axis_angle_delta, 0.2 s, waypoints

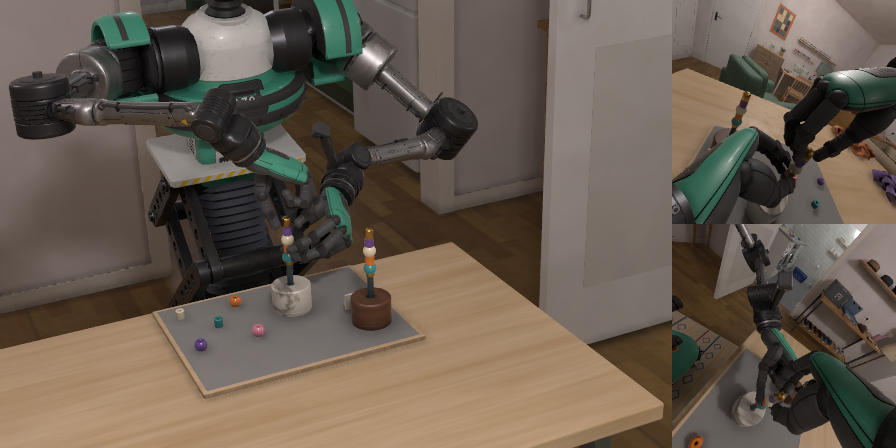R 536 -80 168, 1 0 -100, 1 100 0, 20, tips 15 29 124, 24 64 125, 6 65 125, -10 41 66, -21 39 60. L 537 -72 114, 15 -89 -42, -98 -17 1, 9, tips 14 -33 124, 24 -56 125, 6 -58 124, -10 -43 56, -22 -42 51. Base. Camera 2057 -626 884, -84 35 -41, 40 91 -4

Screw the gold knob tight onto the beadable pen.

right position: 0.0 0.1 0.0; rotation: 0.00 0.02 1.00 29.0; gripper: 2.1; thumb: 0.0 0.0 0.0; middle: 0.0 0.0 0.0; little: 0.0 0.0 0.0
left position: 0.0 0.0 -0.1; rotation: -0.91 0.10 -0.40 0.1; gripper: 0.0; thumb: 0.0 -0.9 -0.2; index: -0.1 0.4 -0.1; middle: 0.0 0.6 -0.3; ring: -0.1 0.0 0.0; little: 0.1 0.1 0.0
base: 0.0 0.0 0.0
